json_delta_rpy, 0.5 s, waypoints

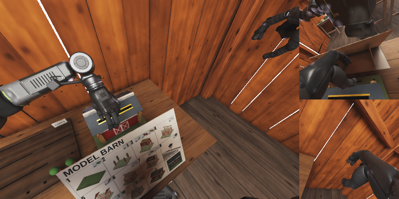R 407 -371 1291, 50 9 -86, 85 15 50, 51, tips 15 14 124, 24 80 125, 6 80 125, -10 40 66, -22 39 60. L 329 144 1042, -13 10 -99, 68 73 -1, 48, tips 15 -15 124, 24 -79 126, 6 -78 125, -10 -40 66, -22 -39 60. Base. Head -4 46. Camera 77 -7 1431, 68 -5 -73, -7 -100 0

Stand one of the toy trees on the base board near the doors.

{"right": {"position": {"x": -0.1, "y": 0.1, "z": 0.1}, "grip": 0.54, "thumb": {"thumb_x": -0.2, "thumb_y": -0.4, "thumb_z": 0.2}, "index": {"index_x": 0.0, "index_y": -0.2, "index_z": 0.0}, "middle": {"middle_x": 0.0, "middle_y": -0.2, "middle_z": 0.0}, "ring": {"ring_x": 0.0, "ring_y": 0.0, "ring_z": -0.2}, "little": {"little_x": 0.3, "little_y": 0.8, "little_z": -0.5}}, "left": {"position": {"x": -44.4, "y": 100.4, "z": -39.8}, "rotation": {"roll": 2.4, "pitch": 1.7, "yaw": -34.7}, "grip": 0.51, "thumb": {"thumb_x": 0.5, "thumb_y": -0.7, "thumb_z": -0.2}, "index": {"index_x": -0.4, "index_y": -0.3, "index_z": -0.1}, "middle": {"middle_x": -0.2, "middle_y": -0.4, "middle_z": -0.5}, "ring": {"ring_x": -0.9, "ring_y": 0.0, "ring_z": 0.1}, "little": {"little_x": 0.2, "little_y": -0.1, "little_z": 0.0}}, "base": {"forward": 0.0, "left": 0.1, "turn_left": 0.0}}
